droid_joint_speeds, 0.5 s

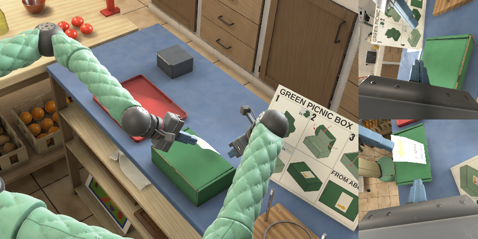R joints 81 72 -75 93 -63 88 -61, 748 -513 181, -5 51 -86, 99 -10 -12, 0. L joints 90 1 -93 102 -147 70 3, 703 -389 185, 69 -47 -55, -57 10 -81, 0. Torso joints 644. Base. Camera -130 -1064 1260, 55 49 -68, 67 -74 2

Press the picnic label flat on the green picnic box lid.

[-0.04, -0.05, 0.00, 0.06, -0.03, -0.08, 0.07, 1.00, -0.06, 0.00, -0.05, 0.02, -0.08, 0.00, 0.04, 1.00, 0.000, 0.000, 0.000, 0.000]
